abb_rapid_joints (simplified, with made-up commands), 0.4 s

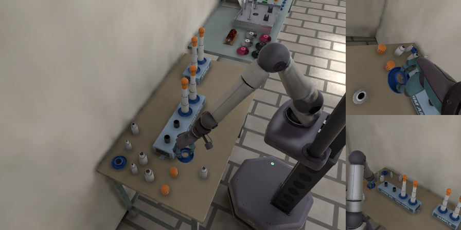R joints -51 40 -2 105 -26 -3 28, 400 420 874, -1 0 -100, 66 75 0, 34, tips 15 21 124, 24 71 125, 7 70 125, -10 42 57, -22 41 51. Torso joints 687. Base. Camera 15 886 1884, 44 -47 -77, -77 -64 -6
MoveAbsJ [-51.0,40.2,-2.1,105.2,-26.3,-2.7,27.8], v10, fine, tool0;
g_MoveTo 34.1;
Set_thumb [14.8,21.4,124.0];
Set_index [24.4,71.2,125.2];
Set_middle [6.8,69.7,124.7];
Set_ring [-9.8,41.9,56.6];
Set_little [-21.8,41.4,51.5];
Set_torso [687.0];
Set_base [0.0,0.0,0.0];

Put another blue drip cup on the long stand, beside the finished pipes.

MoveAbsJ [-37.5,38.9,0.5,103.2,-26.5,1.2,26.9], v300, fine, tool0;
g_MoveTo 19.1;
Set_thumb [20.1,66.1,104.7];
Set_index [20.9,46.4,117.1];
Set_middle [5.8,49.3,116.3];
Set_ring [-10.7,42.6,55.8];
Set_little [-21.1,40.6,52.0];
